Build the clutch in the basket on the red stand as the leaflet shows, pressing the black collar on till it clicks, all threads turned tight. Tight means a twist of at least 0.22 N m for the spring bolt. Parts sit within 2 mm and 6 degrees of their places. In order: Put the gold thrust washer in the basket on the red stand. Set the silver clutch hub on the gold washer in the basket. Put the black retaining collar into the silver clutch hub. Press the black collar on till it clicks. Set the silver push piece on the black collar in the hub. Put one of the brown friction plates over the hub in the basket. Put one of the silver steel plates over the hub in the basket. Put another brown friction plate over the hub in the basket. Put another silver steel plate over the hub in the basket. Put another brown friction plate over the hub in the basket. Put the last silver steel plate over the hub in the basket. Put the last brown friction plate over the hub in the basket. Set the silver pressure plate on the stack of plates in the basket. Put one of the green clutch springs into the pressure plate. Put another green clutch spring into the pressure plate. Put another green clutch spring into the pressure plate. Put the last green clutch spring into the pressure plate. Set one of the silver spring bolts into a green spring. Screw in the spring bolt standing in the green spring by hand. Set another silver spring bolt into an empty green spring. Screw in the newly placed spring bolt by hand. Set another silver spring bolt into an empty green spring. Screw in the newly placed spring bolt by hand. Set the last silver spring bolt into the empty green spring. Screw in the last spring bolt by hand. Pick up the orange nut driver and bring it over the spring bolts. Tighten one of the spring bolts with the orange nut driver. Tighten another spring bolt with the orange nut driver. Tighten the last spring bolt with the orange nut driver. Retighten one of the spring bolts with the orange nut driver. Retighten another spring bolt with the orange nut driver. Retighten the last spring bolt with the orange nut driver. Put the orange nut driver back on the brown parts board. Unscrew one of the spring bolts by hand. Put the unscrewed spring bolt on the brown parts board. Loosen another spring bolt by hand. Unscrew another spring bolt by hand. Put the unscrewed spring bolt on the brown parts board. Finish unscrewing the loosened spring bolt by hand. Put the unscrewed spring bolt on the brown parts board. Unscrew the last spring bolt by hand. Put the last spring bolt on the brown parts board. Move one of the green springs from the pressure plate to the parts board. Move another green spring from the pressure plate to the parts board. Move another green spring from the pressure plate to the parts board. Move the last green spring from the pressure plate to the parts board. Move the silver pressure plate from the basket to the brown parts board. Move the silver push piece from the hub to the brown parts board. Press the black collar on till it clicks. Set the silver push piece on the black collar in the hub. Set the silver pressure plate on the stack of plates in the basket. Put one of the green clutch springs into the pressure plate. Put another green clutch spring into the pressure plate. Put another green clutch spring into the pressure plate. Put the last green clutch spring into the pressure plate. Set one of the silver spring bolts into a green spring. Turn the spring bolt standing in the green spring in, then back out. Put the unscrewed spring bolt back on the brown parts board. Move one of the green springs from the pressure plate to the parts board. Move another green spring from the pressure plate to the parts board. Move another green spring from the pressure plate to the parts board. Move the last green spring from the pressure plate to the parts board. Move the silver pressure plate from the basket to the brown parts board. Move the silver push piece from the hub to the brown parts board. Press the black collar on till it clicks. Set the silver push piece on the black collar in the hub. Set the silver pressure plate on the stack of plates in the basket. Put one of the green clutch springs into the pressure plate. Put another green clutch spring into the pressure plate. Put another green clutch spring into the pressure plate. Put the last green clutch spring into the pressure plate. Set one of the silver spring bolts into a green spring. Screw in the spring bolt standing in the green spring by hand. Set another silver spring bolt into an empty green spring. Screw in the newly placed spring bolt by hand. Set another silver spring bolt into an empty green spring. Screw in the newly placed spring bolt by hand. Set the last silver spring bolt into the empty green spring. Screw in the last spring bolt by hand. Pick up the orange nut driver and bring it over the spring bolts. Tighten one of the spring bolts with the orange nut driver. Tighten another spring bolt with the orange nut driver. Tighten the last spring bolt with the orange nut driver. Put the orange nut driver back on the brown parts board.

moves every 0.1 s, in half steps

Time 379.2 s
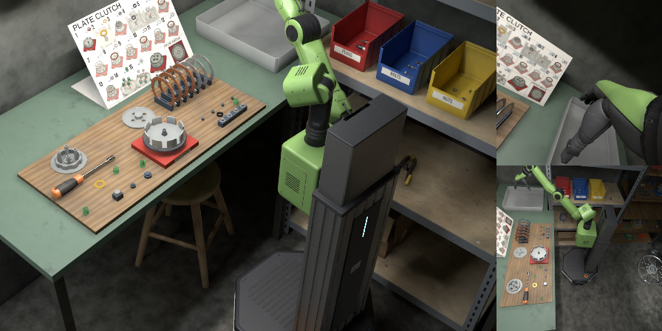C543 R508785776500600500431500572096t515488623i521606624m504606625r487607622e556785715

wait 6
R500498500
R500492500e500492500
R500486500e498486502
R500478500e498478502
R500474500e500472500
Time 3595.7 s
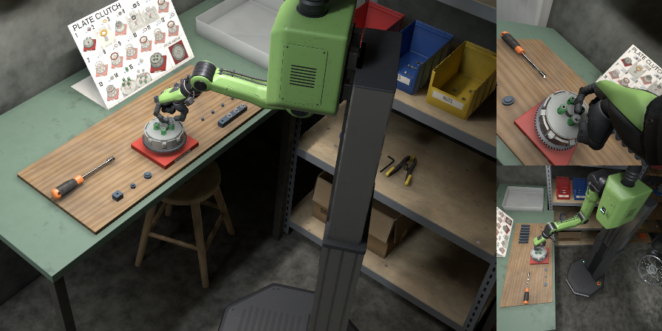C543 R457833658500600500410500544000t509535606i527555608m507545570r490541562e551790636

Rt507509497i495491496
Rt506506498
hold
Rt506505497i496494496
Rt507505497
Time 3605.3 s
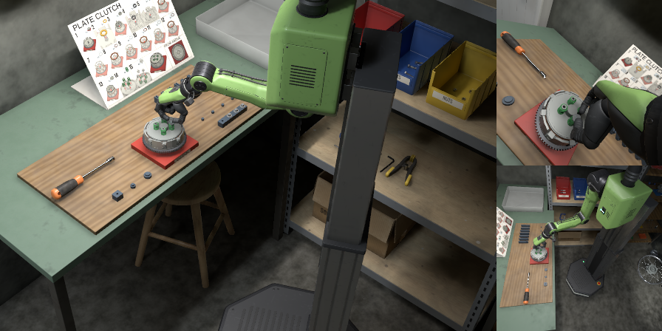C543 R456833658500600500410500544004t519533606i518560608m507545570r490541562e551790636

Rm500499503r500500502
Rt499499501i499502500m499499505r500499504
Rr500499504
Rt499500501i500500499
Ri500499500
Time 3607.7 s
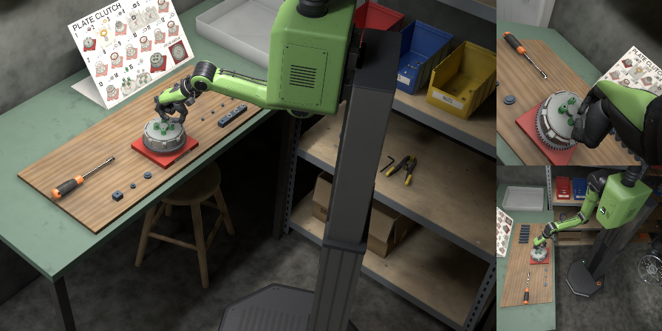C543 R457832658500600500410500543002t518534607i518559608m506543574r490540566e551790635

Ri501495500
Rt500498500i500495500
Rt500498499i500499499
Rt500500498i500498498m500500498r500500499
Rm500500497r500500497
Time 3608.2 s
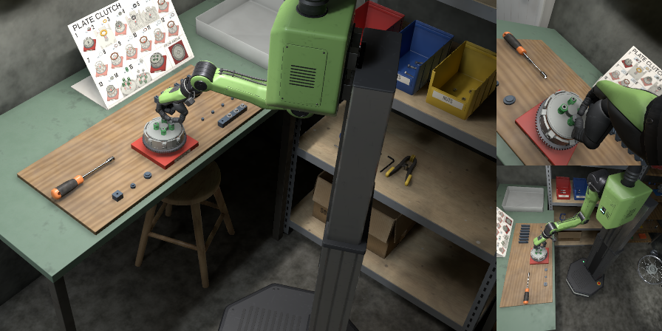C543 R457832658500600500410500543000t518535606i519556608m506544573r490540565e551790635

Rt500502499i500497499m500500497
Rm500500497r500500497
Rm500500497r500501498
Rr500501498
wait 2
Rm500500499
hold
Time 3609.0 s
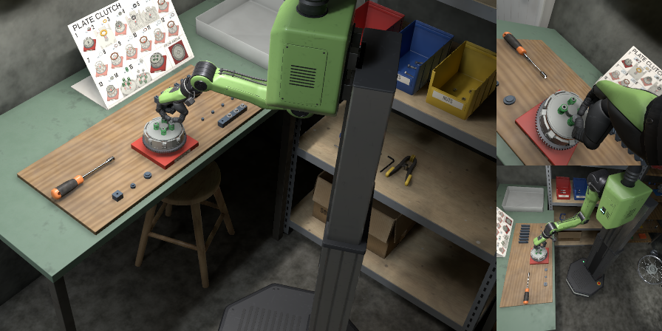C543 R457832658500600500410500543000t517535606i519555608m506544568r490541561e551790635

hold
Ri500500499m500500502r500500501
Rt500498500i500504500m500500503r500500502
Rt499498500i501505500m500500504r500500503
Rt496498500i504503500r500500503
Rt493500500i507500500m500500502
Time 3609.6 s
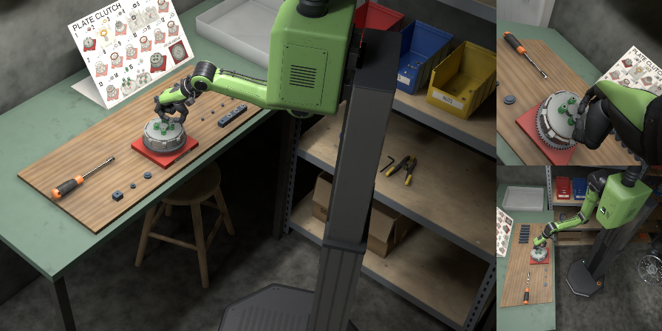C543 R457832658500600500410500543003t515533606i521560608m506544572r490541564e551790635

Rt492501500i508497500m500501502r500500502
Rt494502500i504496500
Rt498503500i501495500m500500502r500500502
Rt502505499i497495499
Rt504506499i496494499m500500501
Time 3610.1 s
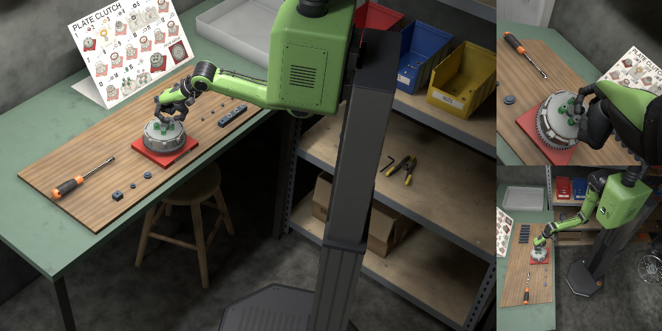C543 R457832658500600500410500543000t510537605i526554608m506544575r490541567e551790635

Rt504504500i497496499
Rt504502500r500500501
Ri497497498m500500501
Rt505501499
Rt505501498i496497497
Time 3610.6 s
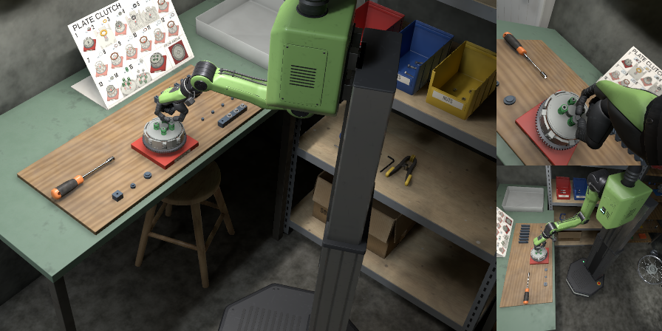C543 R457832658500600500410500543000t513536607i523555609m506544576r490541568e551790635

Rt505502498
Rt505502498i497497498
hold
Rt504503498
Rt502499500i499501500
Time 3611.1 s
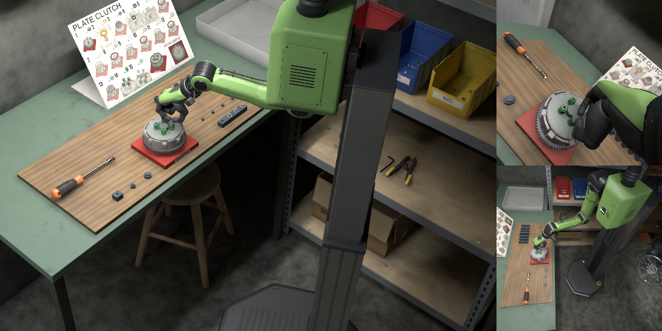C543 R457832658500600500410500543000t518535606i519555609m506544576r490541568e551790635

Rt502498499i499504499
Ri499505499
Rt498498500i502504500
Rt493500500i505501500
Rt490501501i508497500
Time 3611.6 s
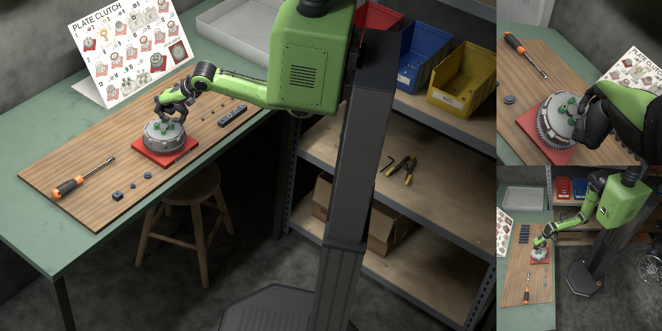C543 R457832658500600500410500543004t514533605i522560608m506544576r490541568e551790635

Rt491502501i507496500
Rt496502500i503496500
Rt501504499i499495499
Rt504505499i497494499
Rt504504500i497495499
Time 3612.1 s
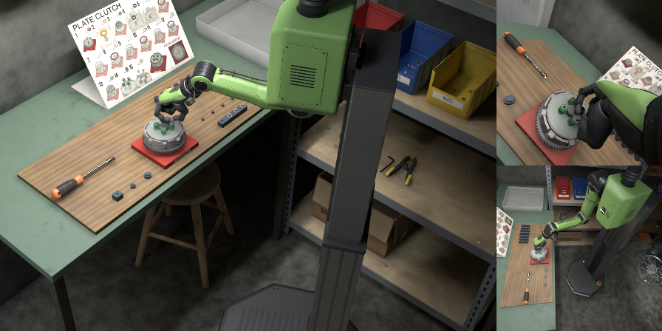C543 R457832658500600500410500543000t510537606i526553608m506544576r490541568e551790635

hold
Rt504502499i497497498
hold
Rt505501499i496498498
Rt506501499i496498498
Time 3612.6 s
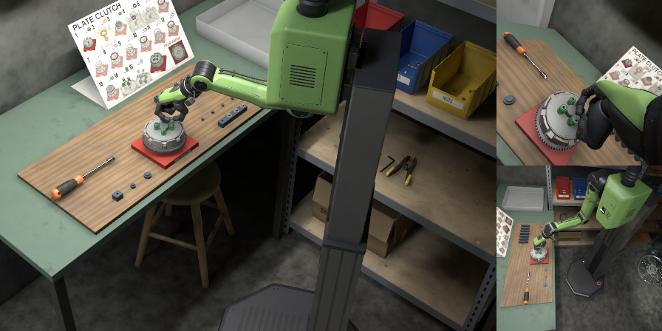C543 R457832658500600500410500543000t512537606i522554609m506544576r490541568e551790635

Rt506502499i496498498
Rt506502499
hold
hold
Rt504500499i500500499
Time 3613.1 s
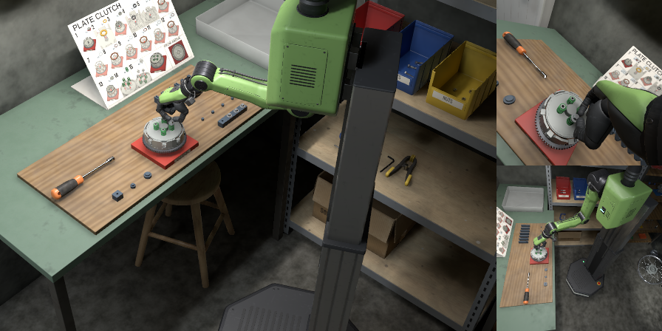C543 R457832658500600500410500543000t515536606i519555608m506544576r490541568e551790635

Rt504498500i499504500
Rt503497499i499505500
Rt501497500
hold
Rt499499500i500501500
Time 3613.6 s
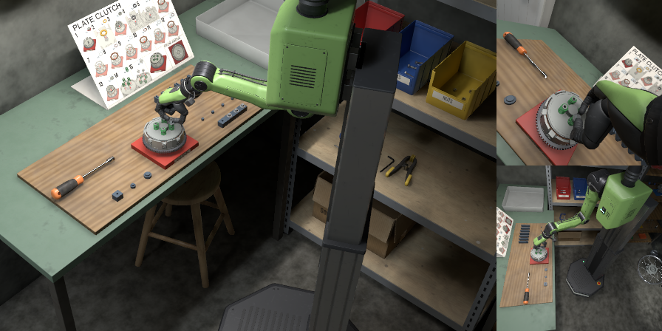C543 R457832658500600500410500543004t519532606i518560608m506544576r490541568e551790635

Rt499500500i501501500
Rt500500501i500501500
Rt500500501i500502500m500500499r500500499
Ri499502500m500499498r500499498
Ri499501500
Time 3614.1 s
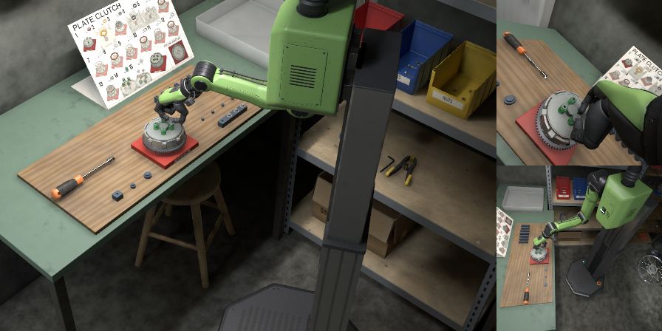C543 R457832658500600500410500543005t518532606i518562608m506544575r490540566e551790635

hold
R498500498
R498500496
hold
hold
Rt500505500i501495500
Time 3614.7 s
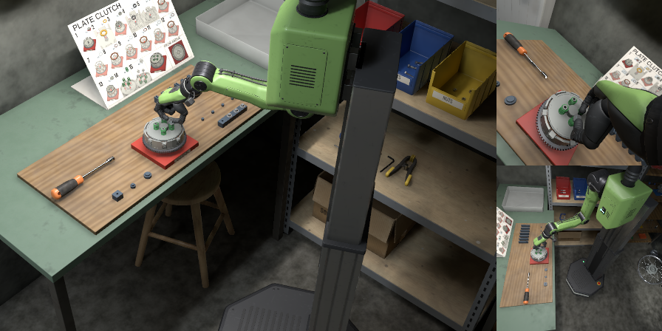C543 R456832657500600500410500543005t518532606i518562608m506543574r490540566e551790635

hold
Ri501495500
Rt499497500i500495500
Ri500499500
Rt500500498i500498498
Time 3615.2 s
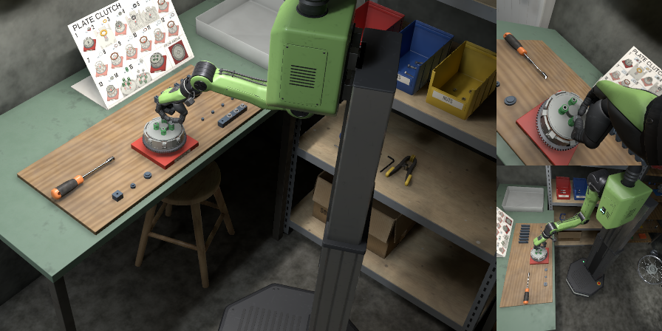C543 R456832657500600500410500543001t517533607i519556608m506543574r490540566e551790635

Rt501503498i501497498m500500497r500500497
hold
Rt500504499i500496498m500500497r500500497
Rt500505499i500495498m500500497r500500497
Rt500505498i501495498m500500497
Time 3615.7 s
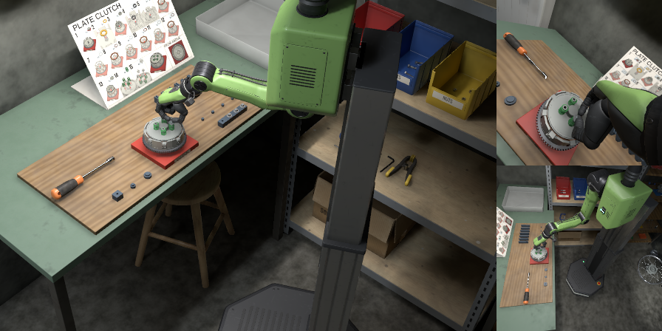C543 R456832657500600500410500543000t517535606i519556608m506543570r490540561e551790635

Rm500500497r500500497
Rm500500497r500501497
Rm500500497
hold
Rm500501497r500501498
hold
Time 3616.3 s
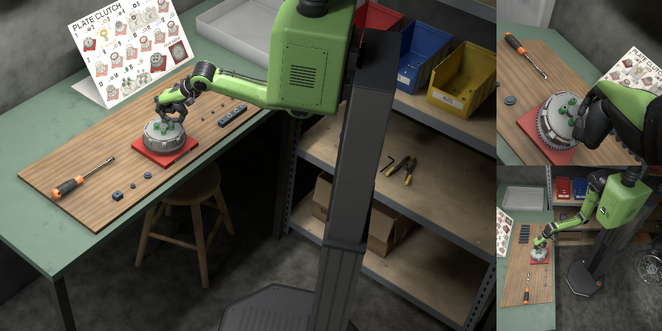C543 R456832657500600500410500543000t517535606i519556608m506543565r490541558e551790635

hold
R500500500m500501499r500501499
R500498500
R500496500500500502500
hold
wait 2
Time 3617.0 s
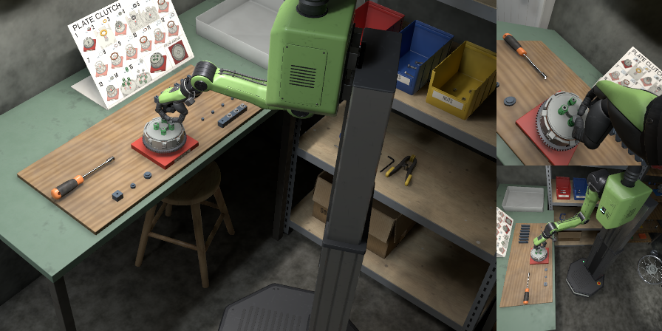C543 R456832658499600500410499543000t517535606i519555608m506545563r490543556e552790635

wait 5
Rt501508496i501492495m500500501r500500501
Rt502512494i502489493
Rt502512493i502488492
Rt502513493i503487492r500500499
Rm500500499
R500498498
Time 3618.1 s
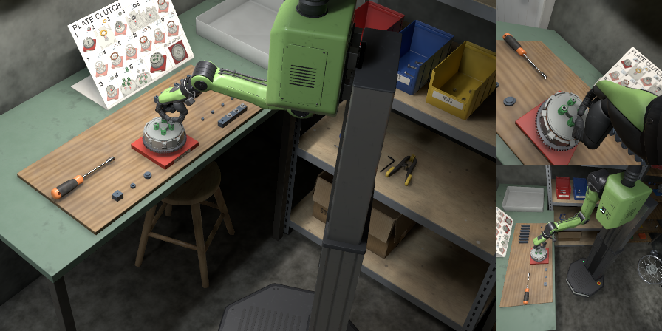C543 R456832658499600500410499543000t517535607i519555608m506545563r490543556e552790635

hold
hold
R502496500
hold
R500494500
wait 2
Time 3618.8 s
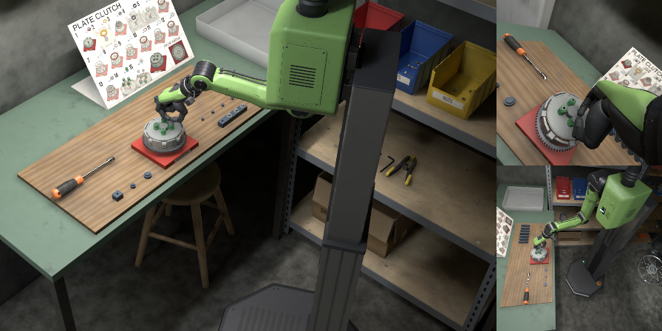C543 R456831658499600500410499543000t518535607i519555609m506545563r490543556e551790635

R502496498
Rt501510495i502492495r500501500
hold
hold
Rt501511495i502491495
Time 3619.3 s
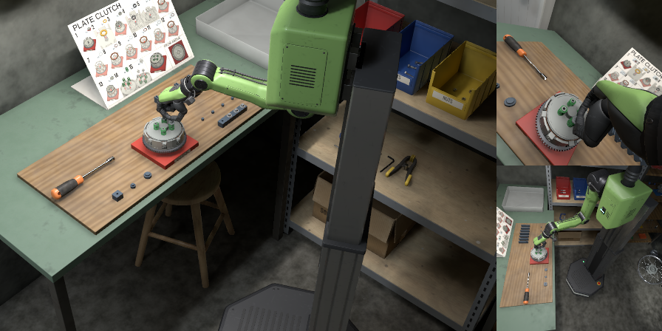C543 R457831657499600500410499543000t518540605i519550607m506545562r490544556e552790635

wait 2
Rt500505497i501494497m500501498r499501498
Rt500500499i500499500
Rm500500501r500499501
Rt500500499m500499504r500498503
Ri500500499m500499505r501498504
Rm500499504r500499504
R500492500500500502500t500499500i500501500m500499503
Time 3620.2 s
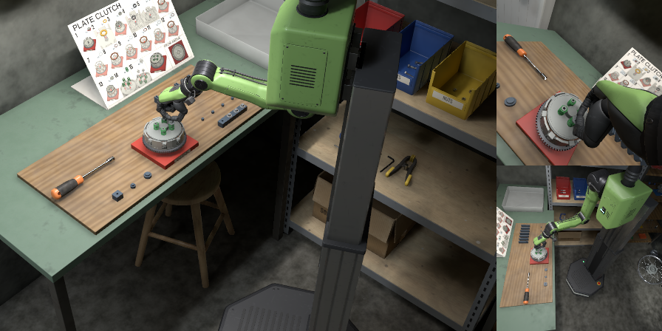C543 R457831657499600500410499543000t517539605i519551607m506544566r490542558e552790635

R500482500502500504500t500495501i499507501m500499505r500499505
R502476500502498504500t500491501i498513501m500500504r500499505
R502476500502498504500t500491502i498513500m500500503r500499505
R502484500t500494500i499508500m500500502r500499503
R500492500m500500502
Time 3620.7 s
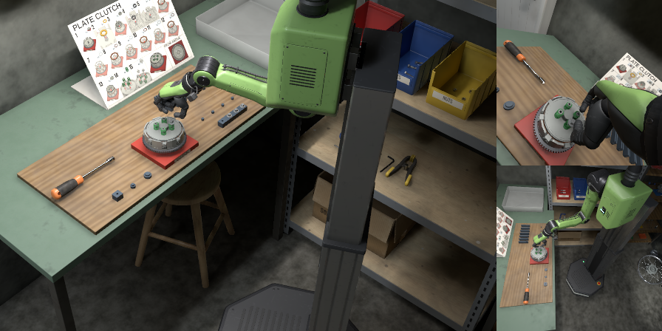C543 R457826657496600502409496542010t517529607i517565608m506543571r490540565e553790636

Rm500500503r500500501
Ri500499500m500500503
hold
Rt500499503i499501504
Rt501491512i498511513
